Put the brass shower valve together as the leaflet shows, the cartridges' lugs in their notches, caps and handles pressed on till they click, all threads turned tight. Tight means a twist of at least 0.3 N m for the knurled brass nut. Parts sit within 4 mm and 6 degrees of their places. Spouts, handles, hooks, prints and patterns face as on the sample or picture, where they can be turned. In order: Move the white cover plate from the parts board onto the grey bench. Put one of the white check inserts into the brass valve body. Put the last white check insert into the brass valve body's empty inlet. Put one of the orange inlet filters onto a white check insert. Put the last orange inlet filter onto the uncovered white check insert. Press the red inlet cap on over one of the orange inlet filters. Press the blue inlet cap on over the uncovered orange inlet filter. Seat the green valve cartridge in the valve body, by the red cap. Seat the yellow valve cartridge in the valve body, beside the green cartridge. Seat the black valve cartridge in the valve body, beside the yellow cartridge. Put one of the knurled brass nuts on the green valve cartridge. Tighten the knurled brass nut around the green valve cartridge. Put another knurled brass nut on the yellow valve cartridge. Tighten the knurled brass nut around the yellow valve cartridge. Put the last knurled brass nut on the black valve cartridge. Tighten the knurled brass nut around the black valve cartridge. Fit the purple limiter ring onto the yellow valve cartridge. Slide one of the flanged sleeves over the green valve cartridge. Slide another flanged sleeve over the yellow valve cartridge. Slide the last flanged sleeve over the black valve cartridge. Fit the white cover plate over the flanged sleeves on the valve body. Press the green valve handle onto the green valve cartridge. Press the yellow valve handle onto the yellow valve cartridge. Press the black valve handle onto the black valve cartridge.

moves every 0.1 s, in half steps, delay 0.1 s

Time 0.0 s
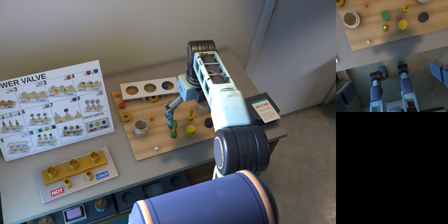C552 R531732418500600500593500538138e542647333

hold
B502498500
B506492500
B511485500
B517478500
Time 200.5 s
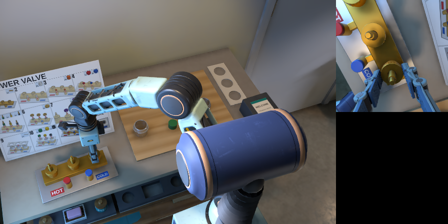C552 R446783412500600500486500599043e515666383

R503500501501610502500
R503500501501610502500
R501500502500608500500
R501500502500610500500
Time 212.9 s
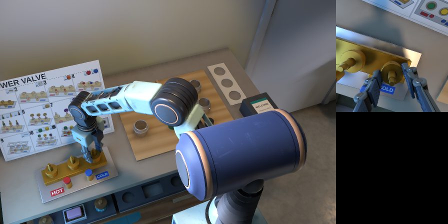C552 R446783412500600501563500578042e512666378

R503500501500606500500
R503500501501606502500
R503500501501610502500
R503500501501610502500
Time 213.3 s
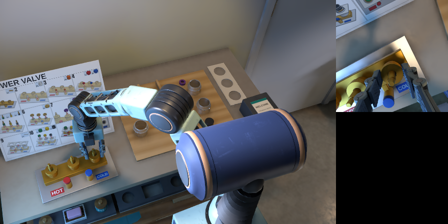C552 R446783412500600501600500508042e509666372

R503500501501606502500
R503500501501608502500
R503500501501608502500
R503500501501608502500
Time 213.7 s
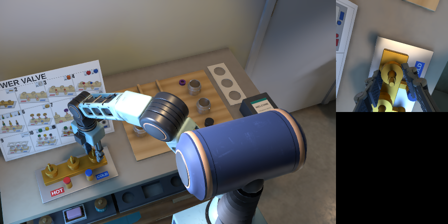C552 R446783411501600500575500434042e506667367

R501500502503608501500
R501500502503600501510
R501500502503562501500
R500500500503524501500
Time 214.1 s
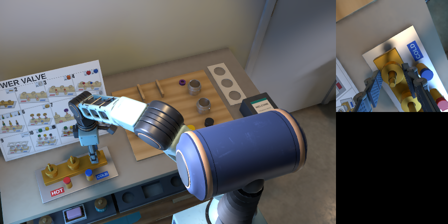C552 R446783412500600500510500401048e503668362

hold
R500500500502492499500
R500500500500454500500
R500502500500412500500
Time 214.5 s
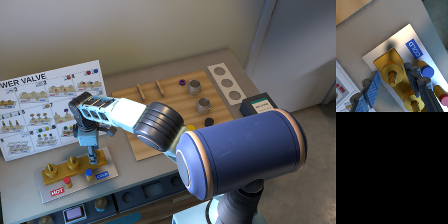C552 R446783412500600501511501401052e503668361

R500500500499392498500
R500500500499390498500
R500500500500390500500
R500500500500392500500
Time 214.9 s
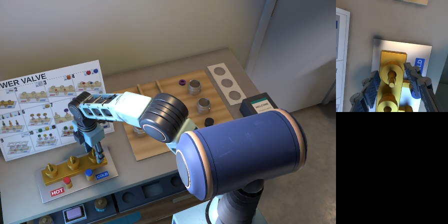C552 R446783412500600501579500438052e506667366

R500500500500392500500
R500500500499390498500
R500500500499392498500
R497500499500392500500
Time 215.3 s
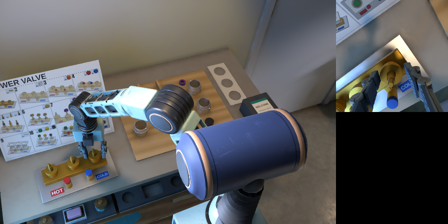C552 R446783412500600501599500516052e509666372

R500500500500392500500
R500498500500392500500
R500500500499392498500
R500500500499398498500
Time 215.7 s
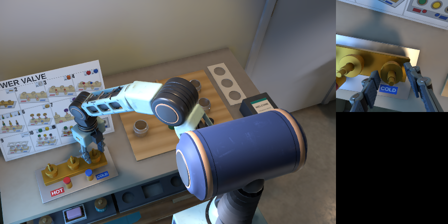C552 R446783412500600501557499582052e512666378

R500500500500434500500
hold
hold
R500502500500500500480
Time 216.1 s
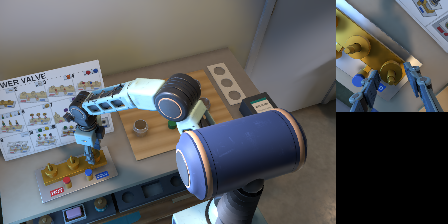C552 R446783412500600501521499598052e514666381

hold
R500500500
hold
hold
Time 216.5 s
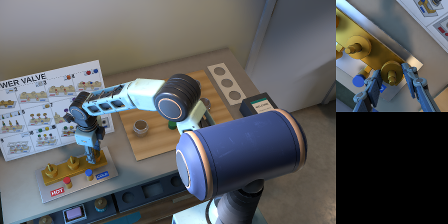C552 R446783411500600501520499598043e514666381

hold
hold
hold
R500500500500544500500
